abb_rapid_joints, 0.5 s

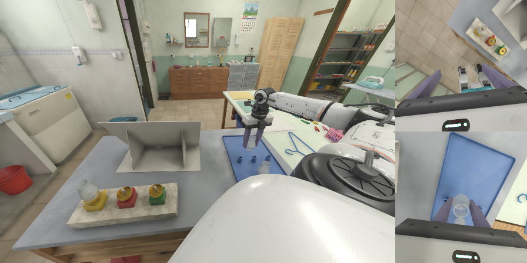R joints 93 111 -95 93 -92 88 21, 237 -651 97, 0 -1 -100, -63 -78 1, 52. L joints 141 23 -112 83 -45 97 -126, 426 112 391, 0 0 -100, 0 -100 0, 128. Torso joints 371. Base. Head -52 34. Camera 125 -69 538, 51 -65 -57, -78 -62 0
T_ROB_R: MoveAbsJ [93.2,110.9,-95.3,93.3,-92.0,87.7,21.3], vmax, fine, tool0;
T_ROB_R: g_MoveTo 51.6;
T_ROB_L: MoveAbsJ [140.8,22.6,-111.8,83.0,-44.7,97.4,-125.8], vmax, fine, tool0;
T_ROB_L: g_MoveTo 128.0;
Set_torso [370.6];
Set_base [0.0,0.0,0.0];
Set_head [-51.6,34.4];

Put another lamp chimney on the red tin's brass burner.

T_ROB_R: MoveAbsJ [95.9,107.2,-95.6,112.8,-91.5,90.9,44.6], vmax, fine, tool0;
T_ROB_R: g_MoveTo 46.1;
T_ROB_L: MoveAbsJ [140.7,22.7,-111.8,83.3,-44.8,97.2,-125.7], vmax, fine, tool0;
Set_torso [371.6];
Set_head [-51.5,34.4];
